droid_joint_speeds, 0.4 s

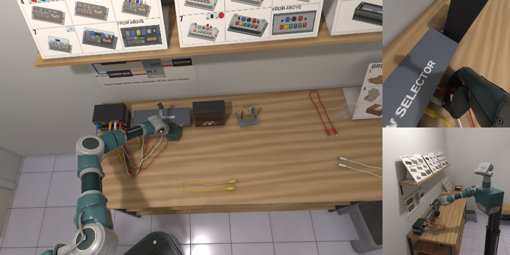R joints 75 14 124 70 -85 -42 42, 430 -576 18, 42 22 -88, -53 -73 -43, 0, tips 14 36 105, 19 56 108, 6 45 63, -10 43 56, -22 42 51. Torso joints 851. Base. Camera -160 -435 1276, 38 -18 -91, -61 -79 -10

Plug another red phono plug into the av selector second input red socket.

[0.00, 0.01, -0.01, -0.02, -0.01, -0.01, 0.02, 1.00, 0.000, 0.000, 0.000, 0.000, 0.000, 0.000, 0.000, 0.000, 0.000, 0.000, 0.000, 0.000, 0.000, 0.000, 0.000, 0.000, 0.000, 0.000, 0.000]
